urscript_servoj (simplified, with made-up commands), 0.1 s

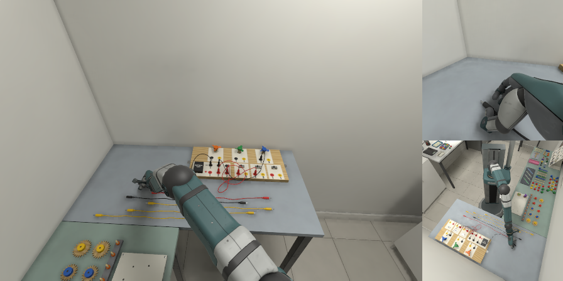R joints -16 78 64 -15 55, 787 246 17, 27 59 -76, 91 -42 0, 12, tips 17 28 107, 18 66 107, 7 44 74. Torso joints 710. Base. Camera 20 142 873, 72 -29 -63, -37 -93 0
servoj([-0.2783, 1.3699, 1.1198, -0.2665, 0.9658])
rq_move(223)
set_thumb([0.017, 0.028, 0.107])
set_index([0.018, 0.066, 0.107])
set_middle([0.007, 0.044, 0.074])
set_torso([0.710])
set_base([0.000, 0.000, 0.0000])

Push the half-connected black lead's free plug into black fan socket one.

servoj([-0.2834, 1.4082, 1.0736, -0.2617, 0.9694])
rq_move(228)
set_thumb([0.017, 0.029, 0.106])
set_index([0.018, 0.064, 0.107])
set_middle([0.007, 0.044, 0.075])
set_base([0.000, 0.000, 0.0003])
